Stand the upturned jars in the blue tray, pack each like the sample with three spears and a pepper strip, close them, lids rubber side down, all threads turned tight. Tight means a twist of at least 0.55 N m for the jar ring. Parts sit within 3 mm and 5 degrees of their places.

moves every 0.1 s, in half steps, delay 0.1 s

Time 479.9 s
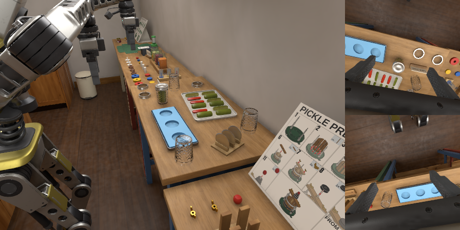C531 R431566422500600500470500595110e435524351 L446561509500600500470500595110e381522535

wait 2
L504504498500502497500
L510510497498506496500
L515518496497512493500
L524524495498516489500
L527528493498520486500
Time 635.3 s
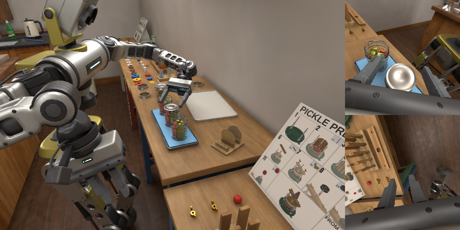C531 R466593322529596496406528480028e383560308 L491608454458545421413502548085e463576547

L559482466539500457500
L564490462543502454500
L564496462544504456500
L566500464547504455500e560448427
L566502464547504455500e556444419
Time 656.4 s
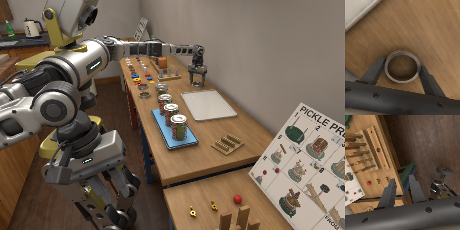C531 R466593322529596496406528480028e383560308 L531640578500600500419500559072e469572543

L498436486500494500500
L496414465500472500500
L493408441500452500500
L490418419500438500500
L488434400497430500500
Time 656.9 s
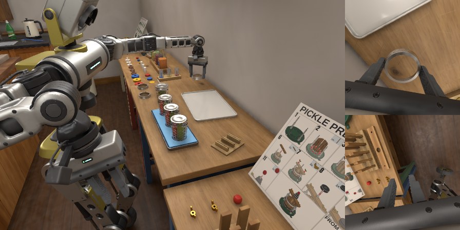C531 R466593322529596496406528480028e383560308 L530622570500600501409500542072e460566551

L488448390497426500500
L487456385497426500500
L487464382499426502500e504490498
L489468379499426502500
L489474376498426499500
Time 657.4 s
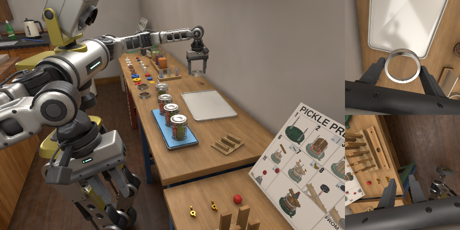C531 R466593322529596496406528480028e383560308 L527607540500600500403500474072e456563554

L487478377498426499500
L486482379499426502500
L487484377499426502500
L487486377499424502500
L487488377500424500500
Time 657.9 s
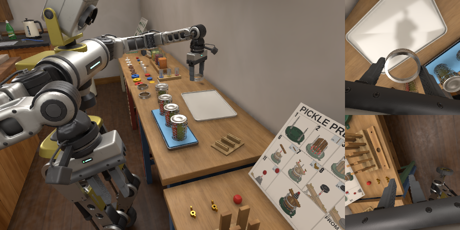C531 R466593322529596496406528480028e383560308 L523601506500600500443500418072e466563547

L487490377500426500500e554484445
L487492377498426499500e552474441
L486492379498426499500e552482431
L485496378499426502500e550478428
L487498377499424502500
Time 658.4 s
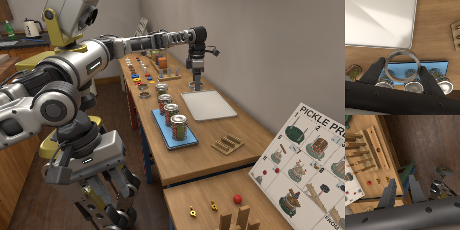C531 R466593322529596496406528480028e383560308 L519599472500600500510500401072e481560531

L487498377498424499500
L487500377498426499500
L486500379500426500500
L486502379500426500500
L487506377498432499500
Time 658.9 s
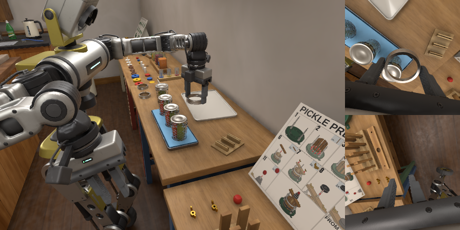C531 R466593322529596496406528480028e383560308 L515598438500600500573501431072e492557504

L487510377498452499500
L487512382500472500500
L488516400500488500500
L492518425498496499500
L497512460
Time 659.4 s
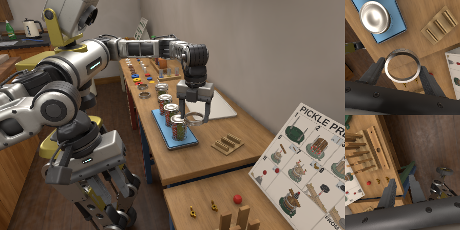C531 R466593322529596496406528480028e383560308 L512601405499600501594501465072e492556473

hold
hold
hold
L500500500 B500500501
B496500510
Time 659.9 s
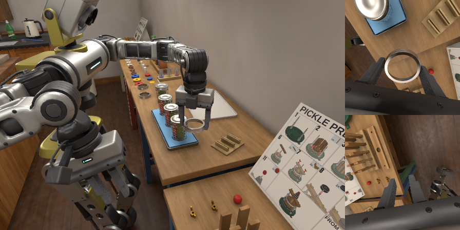C531 R466593322529596496406528480028e383561308 L511603400500600500594500465072e491557469

B488500526
B481499543
R500498503 L498498503 B476499555
L500500503 B473499560
B474499558
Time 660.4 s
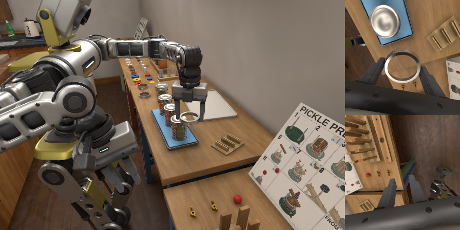C531 R472593331529596500409528469028e391560308 L507603414500600500597500477072e478557480

B477499550
B484499537
B492499519
R501502498 L502502497
R500502497
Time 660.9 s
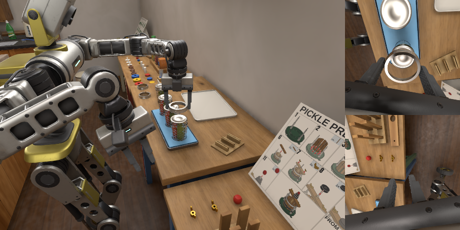C531 R478593345529596504415528454028e402560308 L498603433500600500600500493072e459557493

R498500499
hold
hold
hold
R510508517502482501540 L500508500
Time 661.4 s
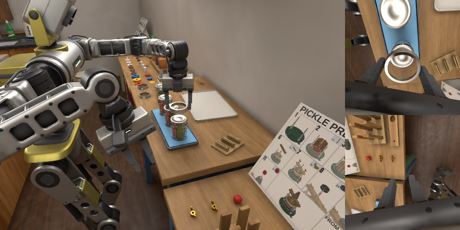C531 R478593345529596505415528455028e401560308 L499603432500600500600500493072e460557492

R522516538505462504540 L500516500
R531516552509442504540 L500524500
R535512560513426502516 L500528500
R538510564517418497500 L500526500
R536508566519418494500 L500520500
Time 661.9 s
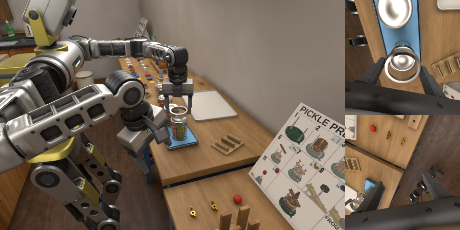C531 R486596359517594528453533418082e414558309 L499609432500600500600500493072e460560493

R535508565523418489500 L500510500
R534508566525420483500
R534510566528422478500
R534510566530424475500
R534512566533428472500e561504525
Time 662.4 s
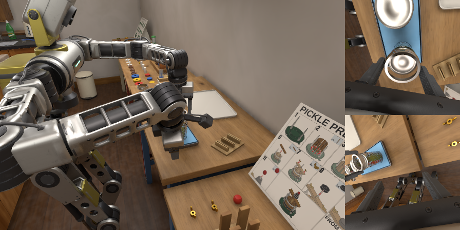C531 R495599376501584554519553418082e428557313 L499610432500600500600500493072e460561493

R532514568536430467500e563508529
R531516567539434464500e560512533
R528518567541438460500e561522539
R525520568544440456500e554538541
R524524566548444454500e550546546
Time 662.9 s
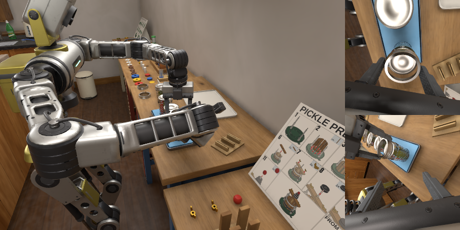C531 R503603395482562576577557471082e446560322 L499610432500600500600500493072e460561493

R520532564550450452500
R516538563551454450500
R507546559552460451500
R499552553550466455500
R490556542533478467500
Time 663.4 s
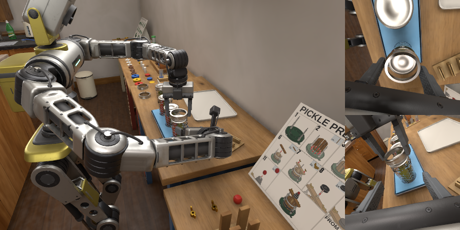C531 R507614412467533589594515530082e459576337 L499610432500600500600500493072e460560493

R484552528517490483500
R489530515
R496510505
hold
hold
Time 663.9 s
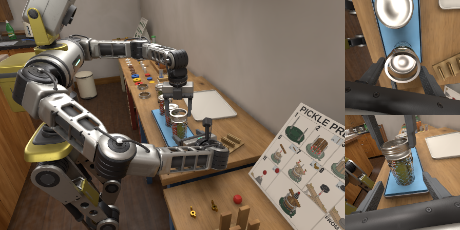C531 R505622417464526590593500538082e461585345 L499610432500600500600500493072e460560493

R491506523
R481514550500500500490
R472520569
R471520571e503512512
R479514554e505508511
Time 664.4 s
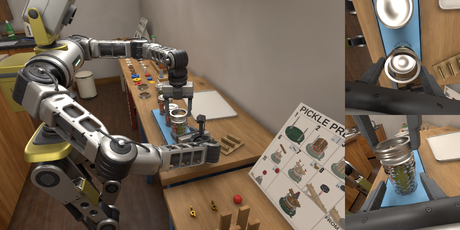C531 R500626429463526589593500538072e461588346 L499610432500600500600500493072e460560493

R488508531e503504507
R493504513
hold
hold
R501500498500500500460
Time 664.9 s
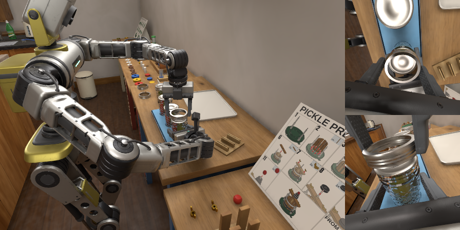C531 R498627435464526590593500538072e461589348 L499610432500600500600500493072e460561493

R501500498500500500460
R500500500500500500460
R500500500500500500490
R500500500500500500490
R500500500500500500490
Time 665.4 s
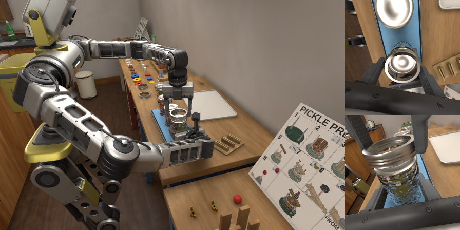C531 R498627435464526590593500538061e461589348 L499610432500600500600500493072e460561493

hold
hold
hold
hold
L500506500
L502512501
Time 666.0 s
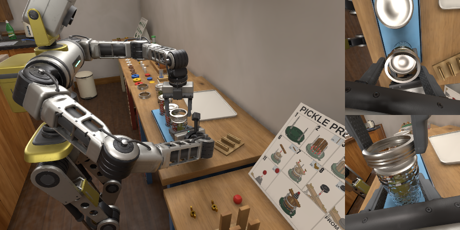C531 R498627435464526590593501537061e461589348 L499610432500600500600500493072e460561493

L502518501
L500522500
L500522500
L500516500
L500508500
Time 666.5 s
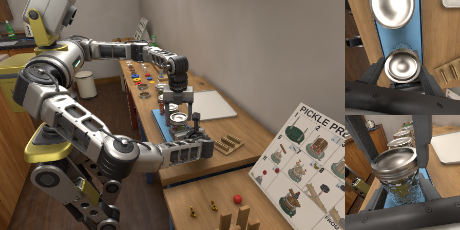C531 R498627435464526590593501538061e461589348 L499616433500600500600500493072e460563493

hold
hold
L500504500500524500500
L500504500500550500500
L500504500500574500500
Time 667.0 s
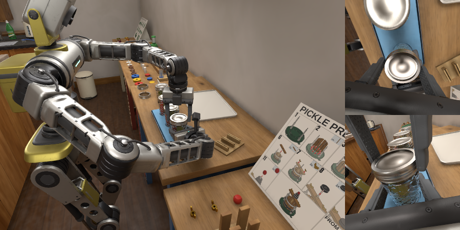C531 R498627435464526590593500537061e461589348 L499616432500600500598500480072e460563493

L500504500500592500500
L500504500500600500500
L500504500500600500500
L500504500500600500500
L500504500500602500500
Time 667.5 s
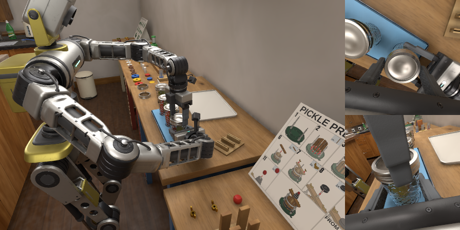C531 R498627435464526590593500537061e461589348 L499616432500600500548500412072e460562493

L500504500500602500500
L499504502500602500500
L500504503500602500500
L500504503500602500500
L500504503500600500500
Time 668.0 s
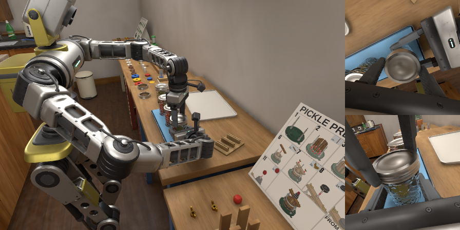C531 R498627435464526590593500537061e461589348 L499616432500600499455500411072e460562493

L500504503500600500500
L500504503500602500500
R500500500 L500504503500602500500
L500504503501602498500
L502504501501602498500
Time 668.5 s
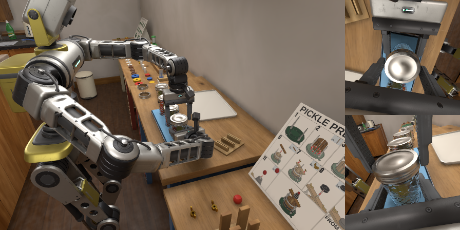C531 R498627435464526590593500537061e461589348 L499616432500600499401500486072e460561493

R500500500500500500500 L502504501500600500500
L502504501500600500500
L502504501501602498500
L502504501501602498500
L502504501500602500500
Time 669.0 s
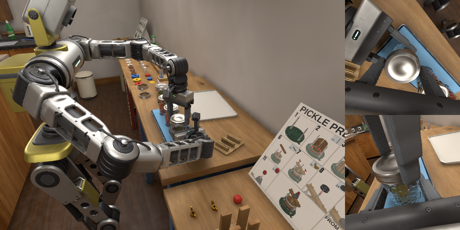C531 R498627435464526590593500537061e461589348 L499617432500600500439500579072e460561493

L502504501500598500500
L502504501500586500500
L502504501500570500500
L502504501500556500500
L502504501500546500500
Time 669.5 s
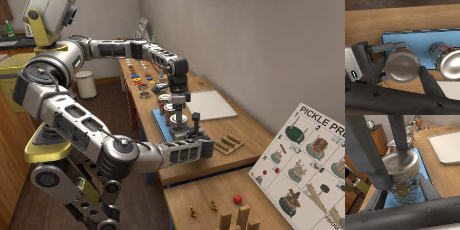C531 R498627435464526590593501537061e461589348 L499617432500600500503500600072e460560493

L502504501498542499500
L501504498498538499500
L500504497500526500500
hold
hold
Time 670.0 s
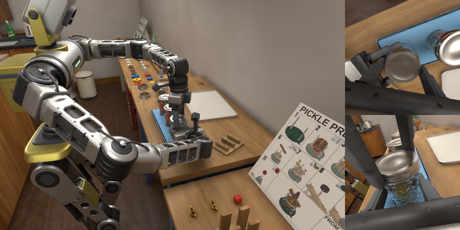C531 R498627435466526591594500535060e461589347 L499617433500600500528500596072e460560493

R498500499500494500522 L498504499500508500516
hold
hold
L500498500
R501498496 L500494500
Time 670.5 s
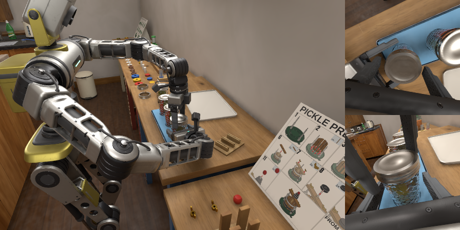C531 R498627435464526590593500537082e461589348 L499617433500600500531500595088e460561493

R508494479 L500474503
R519488457 L497452510500492500504
R526482437 L489438536500466497500
R529474429498500499500 L483436564499440494500
R523454438489502495500 L478446585499420494500
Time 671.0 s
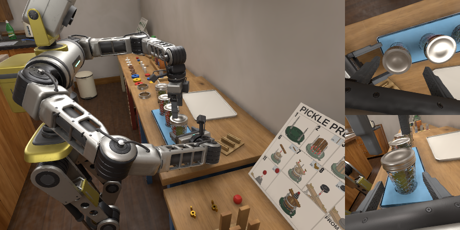C531 R502624424464526590593500537082e461587345 L497606438502600500514500599092e460556498

R514432446480506490500 L474462597497408493500
R504418444466512483500 L471472602496402492500
R496416433452516475500 L471478605495402494500
R491426417446516473500 L471482605495402494500
R491440403446516473500 L471486605493402493500
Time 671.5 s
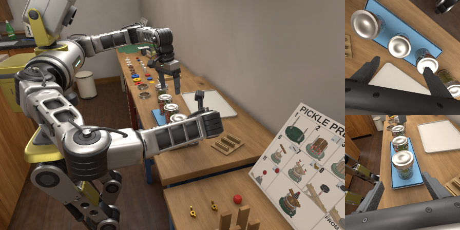C531 R504604406480558579596495528082e454570330 L490597466509600501432506573092e452550525

R491456393446518473500 L471488605491402491500
R490466387446518473500 L471490605489402492500
R490476384443518473500 L471492605487404491500
R491482383443518473500 L471494605487404491500
R491490383446516473500 L471494605486404492500
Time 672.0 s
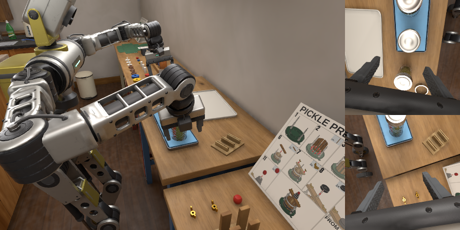C531 R501594375511592538597481517082e437557317 L482594495517599502402517488092e433551550

R492494385449514475500 L473494606484404491500
R492498398465510484500 L473496606483404490500
R495500422480506493500 L471498605480404490500
R497502456 L471498605480406490500
L473500606480408490500
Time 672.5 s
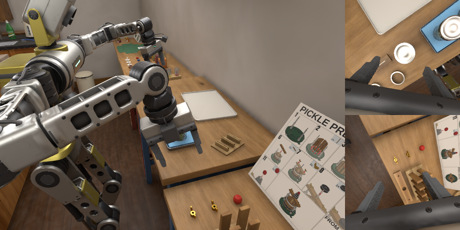C531 R499592349529596505595471515082e424557311 L474593525524597503454514412092e407554564

R500502500 L473500606480414490500
L471500605481426492500
L475500593489456495500
L479500574497484498500
L488500541
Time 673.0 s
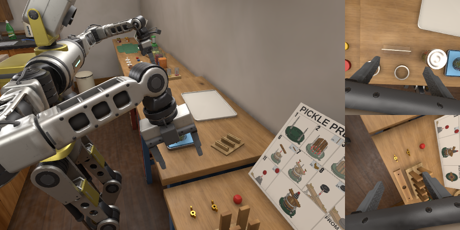C531 R499593348528596505595471515082e423557311 L466593554528596505516500401092e382557567

hold
hold
hold
L500502500500500500500
hold
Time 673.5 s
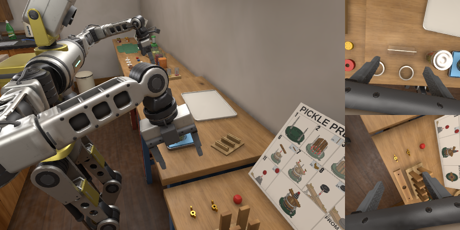C531 R499593348528596505595471515082e423557311 L466593556528596505516500401092e381557567

R500500503501500498500 L500500500
R505500514504498498500
R509502529507494497500
R513502544511490495500
R515500558515488493500
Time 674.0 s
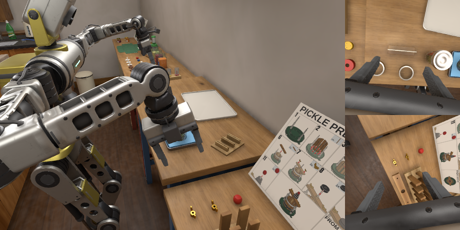C531 R501593353530595509594469517082e424557311 L466593556528596505516500401092e381557567

R518498575520486492500
R518496587525484493500e524492508 Le500502500
R516492601529482491500
R512486613531480491500
R505486622536480494500
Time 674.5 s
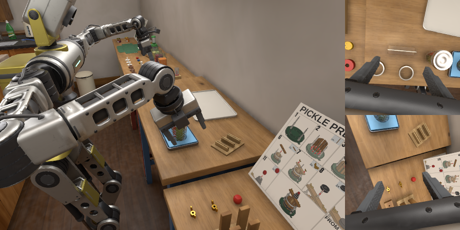C531 R505592377533588535588458523082e430556313 L466593556528596505516500401092e381557567

R501478632542482493500e536498519
R495472637545482496500e538492520
R488462639547484497500e541494522
R482456638550488499500e541498525
R477452634552490503500e542496528
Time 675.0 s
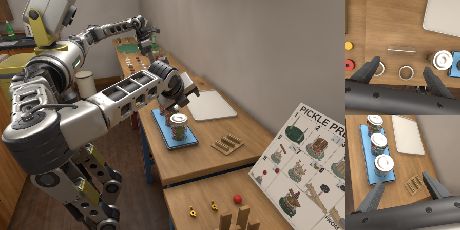C531 R504584414528564571582446517082e441555319 L466593556528596505516500401092e381557567

R475448627553492506500e545500533
R474444617552496510500e544502534
R477446607553502516500e543496539
R480448596550506519500e544498544
R485452585548510520500e541502542
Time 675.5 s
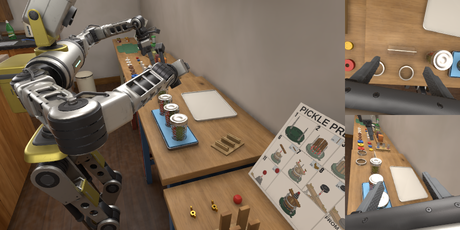C531 R497568449522521595588454490082e456554331 L466593556528596505516500401092e381557567

R492462573542514523500e540500544
R497476562538518525500
R504486552533522526500
R508500543526526529500
R510510534522528528500
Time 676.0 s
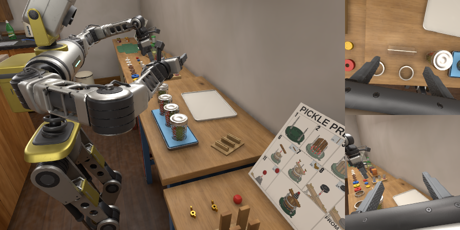C531 R497562465535496593592481465082e465554342 L466593556528596505516500401092e381557567

R510524524516530526500
R511536515508532526500
R509544509504534525500e522502551
R506550502501534523500e520502554
R501552496496532519500e516502549
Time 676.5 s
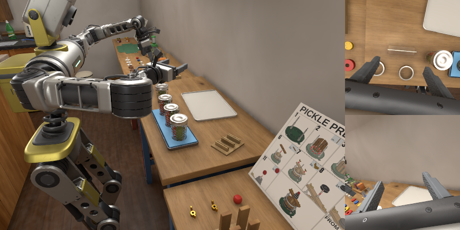C531 R499571470562500578578508438082e473554356 L466593556528596505516500401092e381557567

R497554488493530517500e513500547
R495552484489528515500e511496543
R492546480487526511500e508502540
R491544479487526508500e508504540
R489538477487522508500e505500538
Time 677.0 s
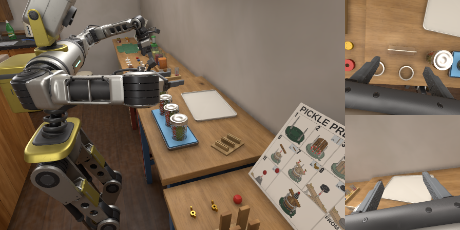C531 R498586466580515558557510418082e476554369 L465593556528596505516500401092e381557567

R489532477486520505500e505498531
R491528479488518503500e504504525
R490522483489514502500e502504524
R492518484492510501500e500500520
R492512487494508501500
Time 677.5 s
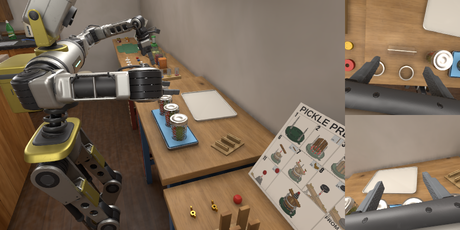C531 R495594460588524541542502409082e477555377 L466593556528596505516500401092e381557567

R496506492494506501500
R498504496
hold
R500500500
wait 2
R496530499500496500500 L494476495500500503500
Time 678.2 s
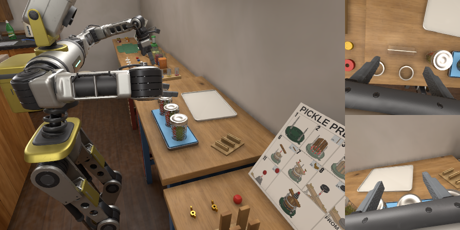C531 R494595459589526538539500408082e477555379 L466593556528596505516500401092e381557567

R489564495500494500500 L483454485500502507500
R475588484500492500500 L466464465499504512500
R459596475500490500500 L449494451498504516500
R437584464502490501500e490574483 L450542456498504516500
R426566459502490501500e480590459 L460584466497506518500
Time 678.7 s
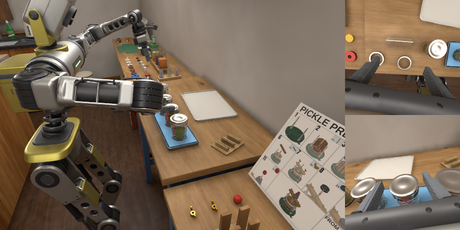C531 R488613456587526543545500410082e477566379 L458587549520598504514501401092e382556567

R447538471500492500500e480570456 L473604476497506518500
R479516488500494500500e486532475 L483608483498504516500
R496504499e495510486 L490610490497504515500
Re498502499 L494606495497504515500
R500500500 L495588496499504509500
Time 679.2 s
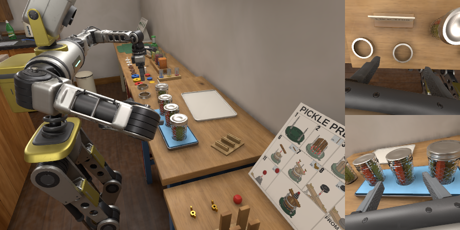C531 R477622450583526549550501414082e473580371 L451617542503600501509500400092e382559567

L497566498499502504500
L498536499
hold
L500500500
hold
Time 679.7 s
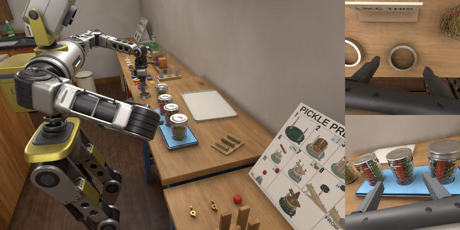C531 R477622450583526549550501414082e473580371 L450629542500600500507500400092e384561567

R505502504
R524508515e494512491
R546514526500500500490e494512491 L502504501
R561520535e499504504 L503526500
R568520539e503496517 L501548498500500497491
R551514529 L500548500
